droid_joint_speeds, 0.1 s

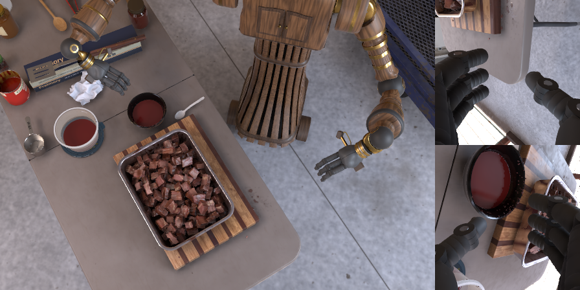R joints -3 77 72 124 -89 -98, 445 -551 1038, 15 71 -69, 14 68 72, 44, tips 0 -32 145, 23 30 146, 0 30 146, -23 30 147. L joints 20 34 107 69 -86 -31, 598 262 1071, 43 -59 -68, -44 52 -73, 40, tips 0 29 145, 23 -29 146, 0 -28 147, -23 -28 147. Torso joints 815. Camera 1275 69 2868, -35 -10 -93, -25 97 -1

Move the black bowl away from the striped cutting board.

[-0.06, 0.06, 0.03, 0.06, 0.05, -0.01, 0.64, 0.000, 0.000, 0.000, 0.000, 0.000, 0.000, 0.000, 0.000, 0.000, 0.000, 0.000, 0.000, -0.01, 0.01, 0.01, 0.01, 0.01, 0.00, 0.68, 0.000, 0.000, 0.000, 0.000, 0.000, 0.000, 0.000, 0.000, 0.000, 0.000, 0.000, 0.000, 0.001]
